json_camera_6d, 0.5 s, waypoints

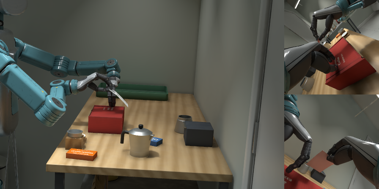R -145 -25 1977, 88 47 10, 48 -86 -18, 0, tips 16 42 123, 23 52 125, 5 53 124. L -143 43 2082, 4 99 -14, -10 14 99, 19, tips 15 -30 124, 21 -64 125, 4 -64 125. Base. Camera 548, 6 -98 -19
{"right": {"position": [-0.145, -0.025, 1.977], "rotation": [-0.004, -0.201, 0.980, 0.478, -0.861, -0.175], "gripper": 0.000, "thumb": [0.016, 0.042, 0.123], "index": [0.023, 0.052, 0.125], "middle": [0.005, 0.053, 0.124]}, "left": {"position": [-0.143, 0.043, 2.082], "rotation": [-0.995, 0.021, -0.099, -0.095, 0.143, 0.985], "gripper": 0.019, "thumb": [0.015, -0.030, 0.124], "index": [0.021, -0.064, 0.125], "middle": [0.004, -0.064, 0.125]}, "base": [0.000, 0.000, 0.000]}

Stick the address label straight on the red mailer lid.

{"right": {"position": [-0.156, -0.031, 1.976], "rotation": [-0.005, -0.198, 0.980, 0.474, -0.864, -0.172], "gripper": 0.000, "thumb": [0.018, 0.056, 0.118], "index": [0.021, 0.041, 0.120], "middle": [0.005, 0.047, 0.121]}, "left": {"position": [-0.138, 0.014, 2.077], "rotation": [-0.995, 0.022, -0.100, -0.095, 0.144, 0.985], "gripper": 0.060, "thumb": [0.015, -0.009, 0.124], "index": [0.021, -0.083, 0.125], "middle": [0.004, -0.083, 0.125]}, "base": [0.000, 0.000, 0.000]}
